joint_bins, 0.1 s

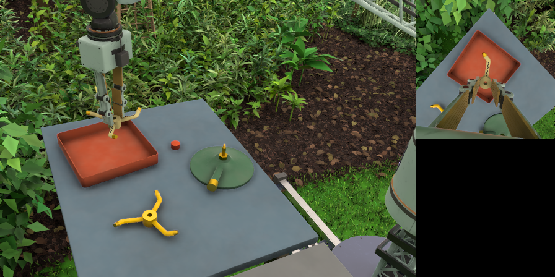R joints -48 61 55 0 65 -152, 722 754 157, -2 -2 -100, 34 -94 1, 36. Torso joints 154. Base. Camera -197 1253 833, 58 -56 -59, -66 -75 7

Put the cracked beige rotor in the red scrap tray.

128 131 126 128 127 131 45 128 128 128 128
